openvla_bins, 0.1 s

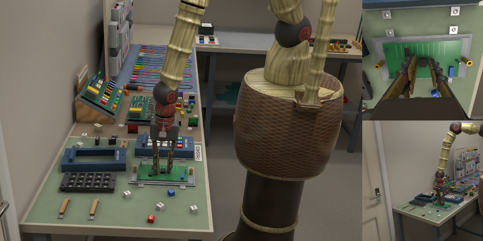R -63 162 1379, -5 90 44, 100 5 2, 27. Base. Camera 797, 5 -89 -44

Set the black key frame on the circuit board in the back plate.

128 128 128 128 128 128 53 128 128 128
